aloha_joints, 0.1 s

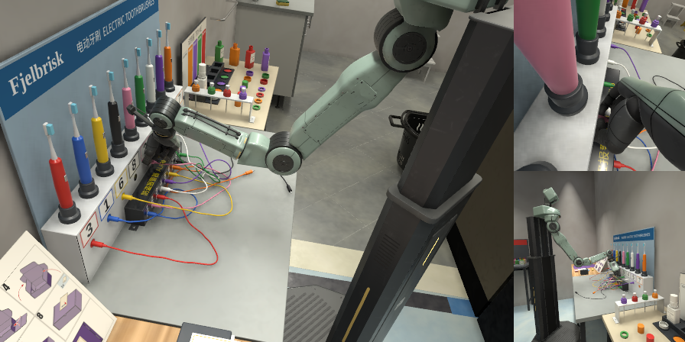R joints -42 26 82 -23 -95 106, 600 367 94, 15 42 -89, 49 -82 -30, 0, tips 19 42 129, 24 68 132, 8 54 76, -13 51 68. Torso joints 695. Base. Camera -314 815 844, 55 -58 -60, -66 -75 11
[-0.727, 0.452, 1.436, -0.404, -1.657, 1.844, 0.00, 0.019, 0.042, 0.129, 0.024, 0.068, 0.132, 0.008, 0.054, 0.076, -0.013, 0.051, 0.068, 0.695, 0.000, 0.000, 0.000]

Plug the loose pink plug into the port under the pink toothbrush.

[-0.719, 0.445, 1.448, -0.389, -1.647, 1.786, 0.01, 0.020, 0.042, 0.128, 0.024, 0.069, 0.132, 0.008, 0.054, 0.076, -0.013, 0.051, 0.068, 0.695, 0.000, 0.000, 0.000]
